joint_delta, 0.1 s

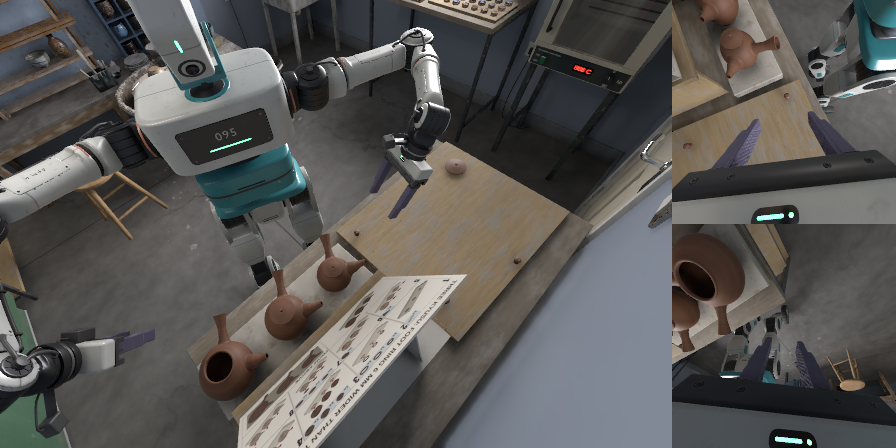R joints 115 44 -124 70 -52 102 37, 450 -327 197, -41 13 -90, -30 -96 -1, 45. L joints 77 96 -75 122 -66 80 -59, 319 329 151, 1 -41 -91, -100 -9 3, 88. Torso joints 368. Base. Camera 766 72 836, -53 13 -84, 37 93 -9

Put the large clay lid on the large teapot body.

R500500500500499499500500 L541548438440519538358500 B500500500
